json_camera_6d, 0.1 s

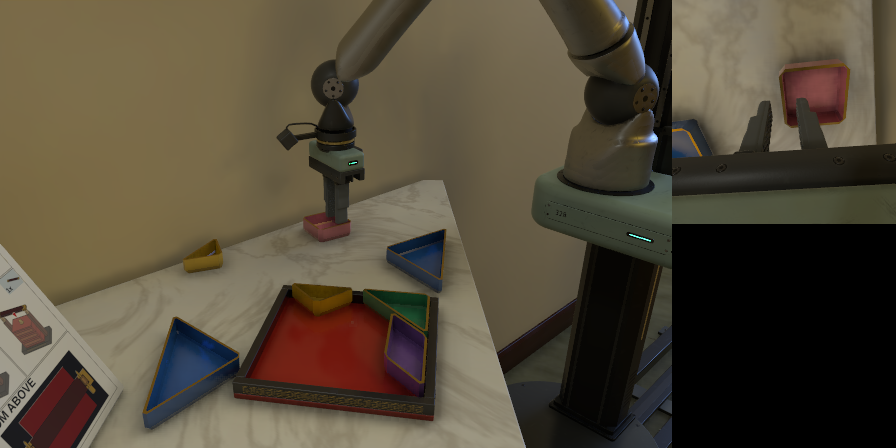R 1 -20 1037, 1 92 40, -50 -34 80, 24. Camera 449, -1 -92 -40
{"arm": {"position": [0.001, -0.020, 1.037], "rotation": [-0.867, 0.208, -0.453, -0.498, -0.340, 0.798], "gripper": 0.024}}

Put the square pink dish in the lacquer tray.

{"arm": {"position": [0.001, -0.014, 1.040], "rotation": [-0.863, 0.211, -0.460, -0.506, -0.338, 0.794], "gripper": 0.024}}
